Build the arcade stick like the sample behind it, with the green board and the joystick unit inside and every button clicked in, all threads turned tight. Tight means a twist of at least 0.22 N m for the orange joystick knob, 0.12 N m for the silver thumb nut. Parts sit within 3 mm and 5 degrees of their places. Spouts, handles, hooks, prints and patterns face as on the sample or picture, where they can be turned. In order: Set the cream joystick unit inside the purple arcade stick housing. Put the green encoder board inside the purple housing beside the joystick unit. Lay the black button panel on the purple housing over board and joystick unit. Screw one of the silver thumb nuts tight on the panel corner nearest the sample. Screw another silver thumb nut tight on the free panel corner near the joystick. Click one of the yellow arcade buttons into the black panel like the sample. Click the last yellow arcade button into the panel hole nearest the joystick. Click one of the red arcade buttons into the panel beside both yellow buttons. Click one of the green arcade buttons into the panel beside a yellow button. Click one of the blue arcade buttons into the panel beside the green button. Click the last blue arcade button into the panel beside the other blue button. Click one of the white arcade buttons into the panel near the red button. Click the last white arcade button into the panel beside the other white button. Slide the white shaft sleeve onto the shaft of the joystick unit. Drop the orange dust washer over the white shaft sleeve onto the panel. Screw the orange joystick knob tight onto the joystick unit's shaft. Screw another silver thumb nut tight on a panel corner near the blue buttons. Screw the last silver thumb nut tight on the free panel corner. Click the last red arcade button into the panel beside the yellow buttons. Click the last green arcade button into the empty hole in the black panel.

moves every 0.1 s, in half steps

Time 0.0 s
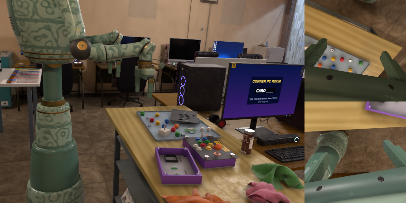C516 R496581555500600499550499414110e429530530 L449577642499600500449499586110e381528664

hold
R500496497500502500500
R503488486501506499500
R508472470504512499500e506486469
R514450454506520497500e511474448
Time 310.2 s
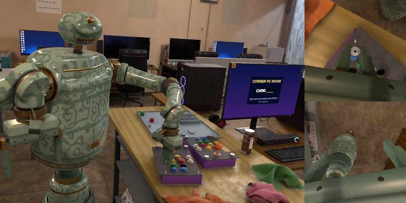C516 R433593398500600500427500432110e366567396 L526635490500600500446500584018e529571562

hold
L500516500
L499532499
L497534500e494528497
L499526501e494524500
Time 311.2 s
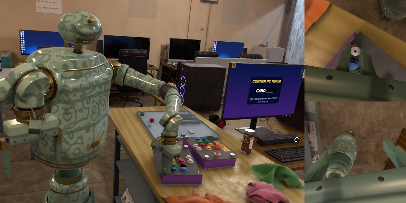C516 R433593398500600500427500432110e366567396 L526644490500600500450500587018e528577561

L500500500500592500500
L500498500500606500500
L500498500500606500500
L500498500500606500500
L500498500500606500500
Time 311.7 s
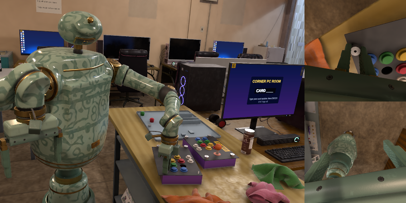C516 R433593398500600500426500432110e366567396 L526644490500600500547500588018e527581561

L500498500500606500500
L500498500500606500500
L500498500500606500500e494522503
L500498500500608500500
L500498500500608500500
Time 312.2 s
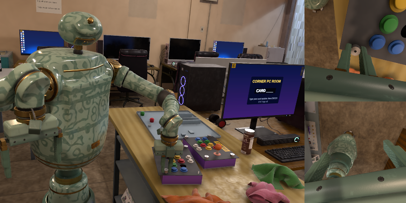C516 R433593398500600500427500432110e366567396 L526644490500600501600500505018e525586561

L499498501500606500500
L499498501500606500500
L499498501500608500500
L499498501500608500500
L499498501500606500500
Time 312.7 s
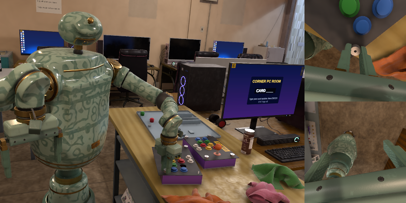C516 R433593398500600500427500432110e366567396 L526644490500600501556500417018e524589562

L499498501500606500500
L500498500500606500500
L501498501500608500500e490518501
L501498501500608500500
L501498501500606500500
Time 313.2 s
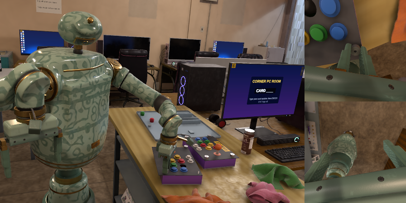C516 R433593398500600500427500432110e366567396 L526644490500600500467500406018e522593562

L501498501500606500500
L501498501500606500500
L501498501500608500500
L501498501500608500500e490516498
L501498501500606500500
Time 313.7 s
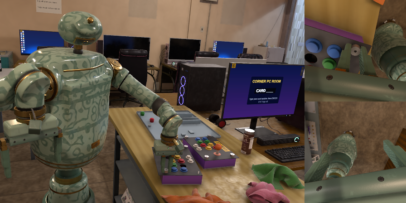C516 R433593398500600500427500432110e366567396 L526645490500600500401500490018e520597561

L500498500500606500500
L500498500500600500500
L500498500500562500500
hold
hold
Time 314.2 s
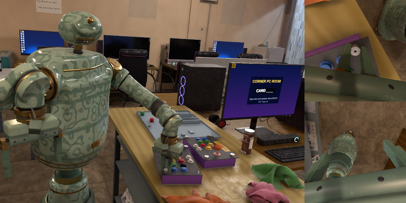C516 R433593398500600500427500432110e366567396 L526645490500600500411500546018e518599561

L500498500500500500500
hold
L500498500500500500510
L500498500500496500500
L500500500500484500500
L499502501500448500500
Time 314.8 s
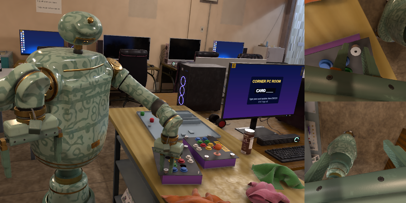C516 R433593398500600500427500432110e366567396 L526644490500600500409500541028e519599561

L499500501500412500500
L499498501500396500500e504492502
L500498500500392500500
L500500500500392500500
L500500500500392500500
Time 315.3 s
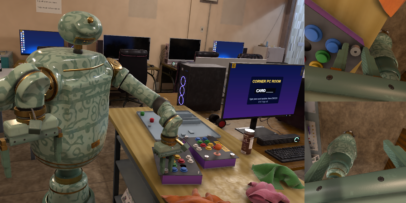C516 R433593398500600500427500432110e366567396 L526645490500600500419500441028e520596561

L499498501500394500500
L499498501500394500500
L500500500500392500500e506492500
L500500500500392500500
L499498501500394500500
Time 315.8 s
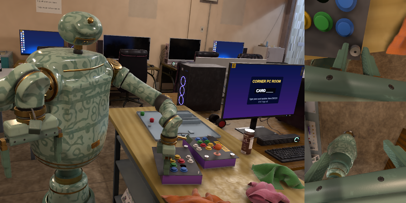C516 R433593398500600500427500432110e366567396 L526645490500600500510500400028e522592562

L500498500500394500500
L500500500500392500500
L499500501500392500500
L499498501499394501500e504492502
L500498500499394501500
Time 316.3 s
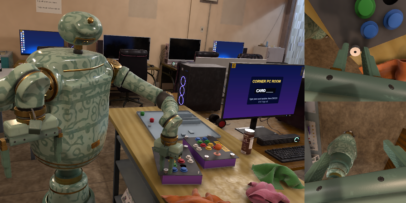C516 R433593398500600500427500432110e366567396 L526645490500600500590500457028e524588562

L500498500500392500500
L500498500501392501500
L499500501500394500500
L499500501500394500500
L500498500500392500500e503490500
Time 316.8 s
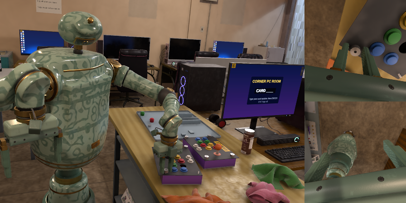C516 R433593398500600500427500432110e366567396 L526645490500600500583500556028e526584562

L500498500500392500500
L499500501499392501500
L499500501500392500500
L500498500500394500500
L500498500500394500500
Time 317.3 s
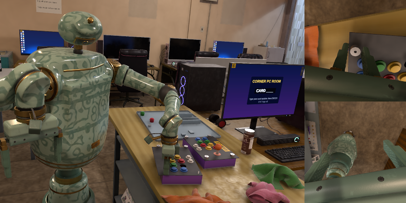C516 R433593398500600500427500432110e366567396 L526645490500600500495500600028e527580561

L501498501500394500500
L499500501500400500472
L499500501500442500500
L499500499500496500500
L499500499499550501500e496516504
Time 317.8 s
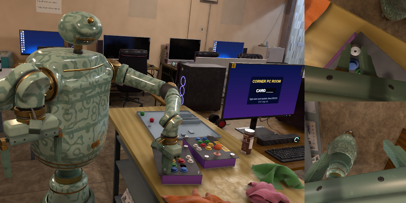C516 R433593398500600500427500432110e366567396 L526644490500600500449500586018e528577561

L499500499499590501500
L499500501500606500500
L499500501500608500500
L499500501500606500500
L499500501500608500500
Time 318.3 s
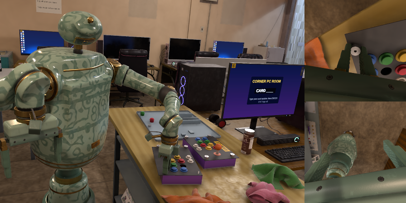C516 R433593398500600500426500432110e366567396 L526645490500600500545500589018e527581561

L499500501500608500500
L499500501500608500500e494522503
L499500501500608500500
L499500501500606500500
L499500501500606500500
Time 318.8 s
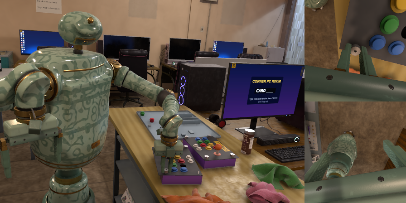C516 R433593398500600500426500432110e366567396 L526645490500600500600500507018e525586562

L500500503500608500500
L500500503500608500500
L500500503500606500500
L500500503500608500500
L501500501500608500500e492518500
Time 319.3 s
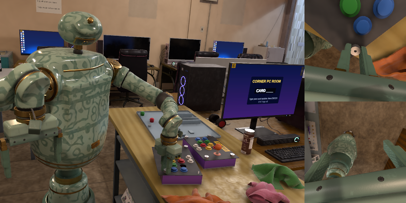C516 R433593398500600500427500432110e366567396 L526645490500600500557500418018e524589562

L501500501500608500500
L501500501500608500500
L501500501500606500500
L501500501500606500500
L501500501500606500500
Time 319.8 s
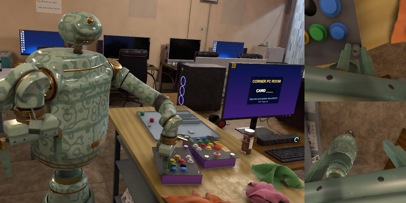C516 R433593398500600500427500432110e366567396 L526645490500600500459500409018e522593562

L501500501500608500500e490518498
L501500501500608500500
L501500499499608499500
L501500499499606499500
L501500499500606500500
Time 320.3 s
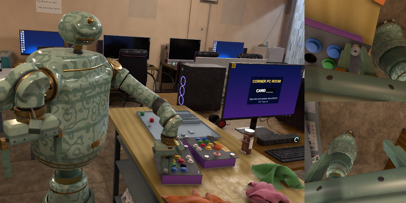C516 R433593398500600500427500432110e366567396 L526645490499600500401499489018e520597561

L500500500499608499500
L500500500499600499500
L500500500499562499500e492512497
L500500500499522499500
hold
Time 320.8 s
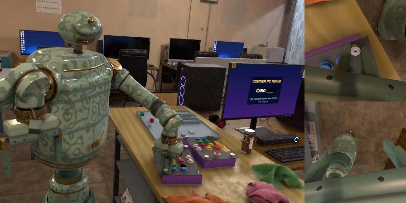C516 R433593398500600500427500432110e366567396 L526645490499600500411499546018e518599561

hold
L499500499499494499510
L499500499499484499509
L500500500500448500500
L500498500500412500500
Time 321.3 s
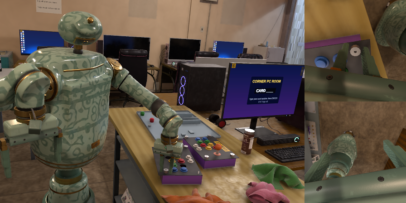C516 R433593398500600500427500432110e366567396 L526645490499600500402499519027e519599561

L500498500500396500500
L500498500500394500500
L499500501500392500500e506492500
L499500501500392500500
L500498500500394500500
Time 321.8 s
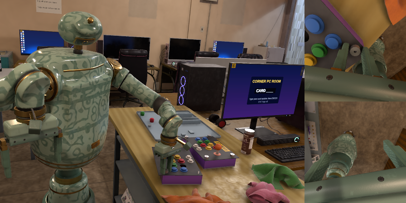C516 R433593398500600500427500432110e366567396 L526645490500600500433500425027e521595562

L500498500500394500500
L500500503500392500500
L500498500500392500500e504490499
L500498500501392501500
L499500501501394501500
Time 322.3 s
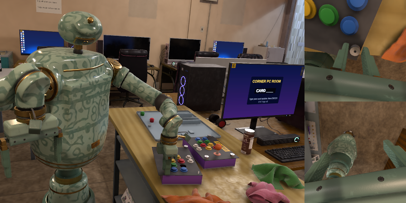C516 R433593398500600500427500432110e366567396 L526645490500600501530501405027e523592562

L499500501500392500500
L500498500500392500500
L500498500500394500500
L499500501500394500500e503492500
L500498500500392500500
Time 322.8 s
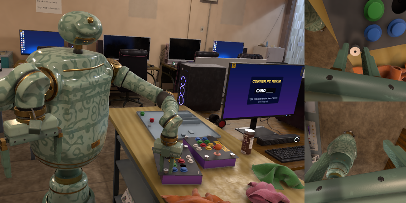C516 R433593398500600500427500432110e366567396 L526645490500600500597500476027e524588562

L500500500500392500500
L500500500500392500500
L499498501500394500500
L499498501499394501500
L500500500499392501500
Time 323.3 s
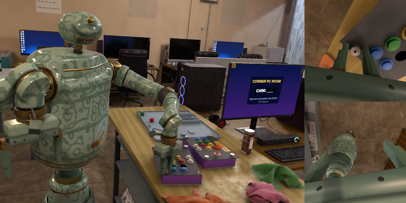C516 R433593398500600500427500432110e366567396 L526645490500600500570500572027e526583562

L500500500500392500500
L499498501500394500500e504490499
L499498501500394500500
L500500500500392500500
L500498500500392500500
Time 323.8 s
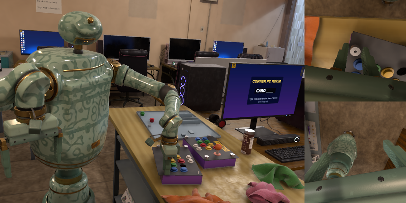C516 R433593398500600500427500432110e366567396 L526645490500600500474500597027e527579561

L499498501499402501473
L499500501500444500500
L500500500500494500500
L500500500500548500500
L500500500500590500500
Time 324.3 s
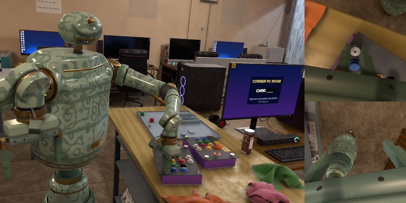C516 R433593398500600500427500432110e366567396 L526645490500600500465500594019e528578561

L500500500500606500500
L500500500500606500500e494522503
L500500500500606500500
L500500500500608500500
L500500500500608500500
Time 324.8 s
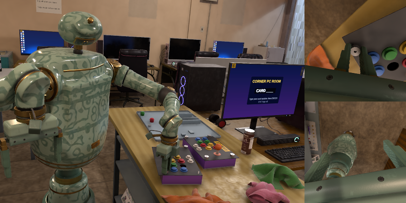C516 R433593398500600500426500432110e366567396 L526645490500600500563500578019e526582561

L500500500500608500500
L500500500500608500500
L500500500500608500500
L500500500500606500500
L500500500500606500500e492520500
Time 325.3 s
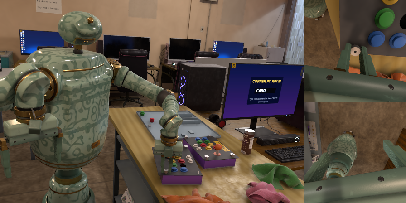C516 R433593398500600500427500432110e366567396 L526645490500600500599500486019e525586562

L500500500500608500500
L500500500500608500500
L500500500500606500500
L500500500500608500500
L500500500500608500500
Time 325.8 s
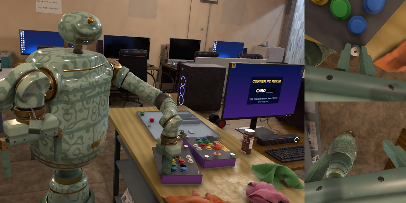C516 R433593398500600500427500432110e366567396 L526645490500600500539500408019e523590562

L500500500500608500500
L500500500500608500500
L500500500500608500500e489520500
L500500500500606500500
L500500500500606500500
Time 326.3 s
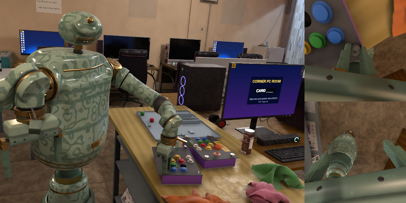C516 R433593398500600500427500432110e366567396 L526645490500600501441500419019e521594561

L500500500500608500500
L500500500500608500500
L500500500500608500500
L500500500500608500500
L500500500500606500500e490518498
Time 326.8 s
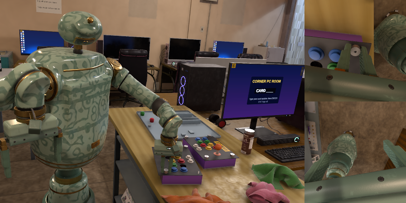C516 R433593398500600500427500432110e366567396 L526645490500600500400500510019e519597561

L500500500500598500500
L500500500500562500500
L500500500500522500500
hold
hold
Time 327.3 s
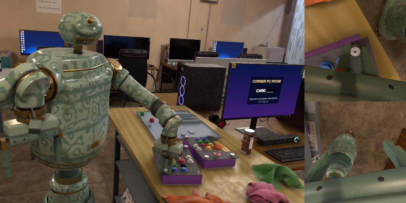C516 R433593398500600500427500432110e366567396 L526645490500600500411500546019e518599561

L500500500500494500510
L500500500500484500508
L500498500500448500500
L500498500500410500500
L500500500500396500500
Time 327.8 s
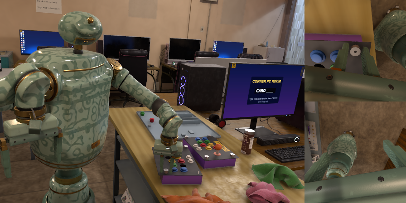C516 R433593398500600500427500432110e366567396 L526645490500600501400500498027e519598561

L499500501500394500500e506492503
L499498501500394500500
L500498500500392500500
L500498500500392500500
L499500501500394500500
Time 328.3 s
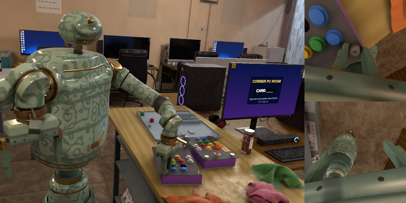C516 R433593398500600500426500432110e366567396 L526645490500600501441500419027e521594561

L501500501500392500500e504492502
L500500500500392500500
L499498501500392500500
L499498501500394500500
L500500500500394500500
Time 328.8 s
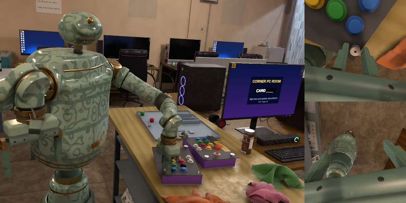C516 R433593398500600500427500432110e366567396 L526645490500600500548500413027e523591562

L500500500500394500500
L500498500500392500500e503490500
L499498501500392500500
L497498500499392501500
L500500500499392501500
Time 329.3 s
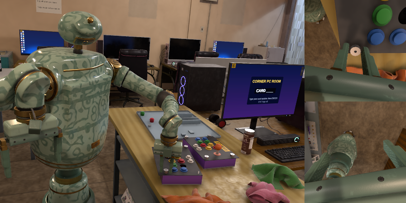C516 R433593398500600500427500432110e366567396 L526645490500600500600500497027e525587562

L500500500501394501500
L500498500501394501500
L500498500500392500500
L500500503500392500500e504492502
L499500501500394500500
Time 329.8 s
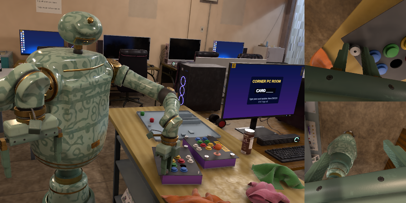C516 R433593398500600500427500432110e366567396 L526645490500600500554500584027e526583561

L499500501500392500500
L500498500500392500500
L500498500500392500500
L500498500500392500500
L499500501500402500473
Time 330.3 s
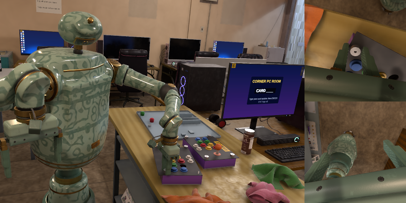C516 R433593398500600500427500432110e366567396 L526645490500600500455500590027e528578561

L499498501500444500500
L500498500500494500500
L500498500500548500500
L500498500500590500500e494522506
L500498500500606500500
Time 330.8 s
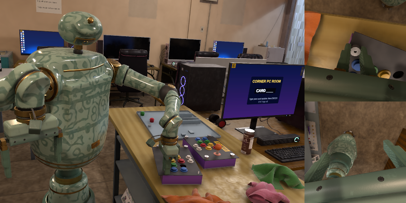C516 R433593398500600500427500432110e366567396 L526645490500600500485500599019e527579561

L500498500500608500500
L500498500499608501500
L500498500499606501500
L499498501500606500500
L499498501500606500500
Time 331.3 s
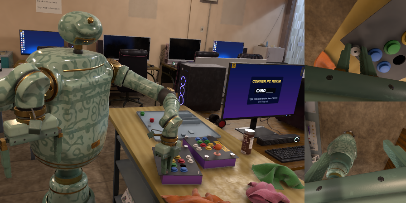C516 R433593398500600500427500432110e366567396 L526645490500600500577500564019e526583561

L499498501500608500500
L499498501500608500500
L500498500500608500500
L500498500500608500500
L500498500500608500500e492520500
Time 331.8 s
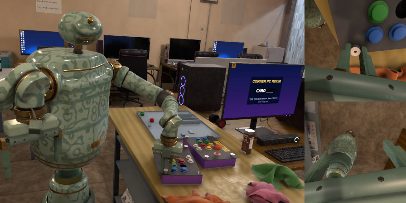C516 R433593398500600500427500432110e366567396 L526645490500600500594500466019e525587562

L500498500500606500500
L500498500500606500500
L500498500500608500500
L500498500500608500500
L500498500500608500500
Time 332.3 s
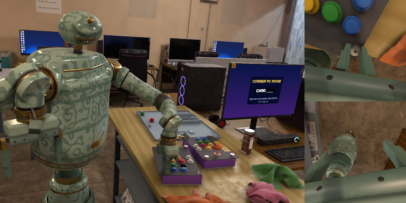C516 R433593398500600500427500432110e366567396 L526645490500600500519500402019e523591562

L500498500500608500500
L500498500500606500500
L500498500500606500500e490518498
L500498500500608500500
L500498500500608500500
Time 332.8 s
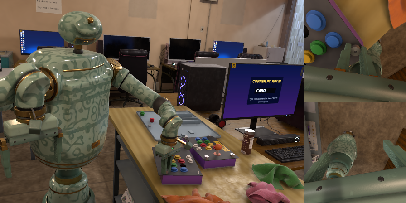C516 R433593398500600500427500432110e366567396 L526645490500600500425500433019e521595561

L500498500500606500500
L500498500500608500500
L500498500499608499500
L500498500499608499500
L500498500499600499500
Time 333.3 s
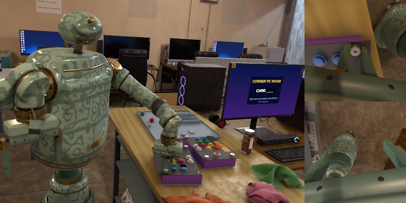C516 R433593398500600500427500432110e366567396 L526645490500600501404500529019e519598561

L500498500500562500500
hold
hold
hold
L500498500499496499510
